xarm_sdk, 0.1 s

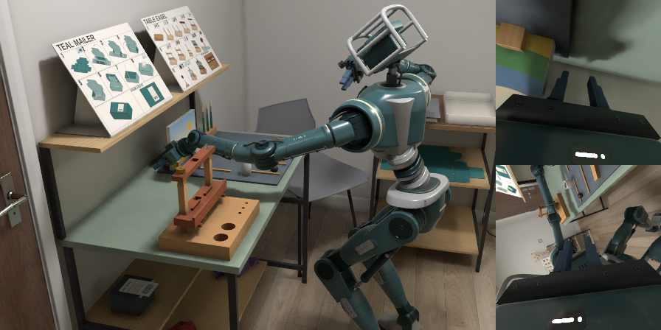R 300 -156 278, 1 87 -50, 1 -50 -87, 24. L 730 502 51, 77 28 -57, -35 94 -1, 36. Base. Camera -709 1743 835, 58 -72 -39, -79 -62 -3
right.set_servo_cartesian([300.2, -156.3, 278.5, -120.0, -0.7, -0.3])
right.set_gripper_position(184)
left.set_servo_cartesian([729.6, 501.7, 50.9, -179.1, 55.6, -158.6])
left.set_gripper_position(282)
base.move(0.0, 0.0, 0.0)

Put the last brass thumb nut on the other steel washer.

right.set_servo_cartesian([300.4, -156.3, 278.7, -120.0, -0.7, -0.3])
left.set_servo_cartesian([736.1, 486.7, 51.0, -179.9, 55.5, -158.9])
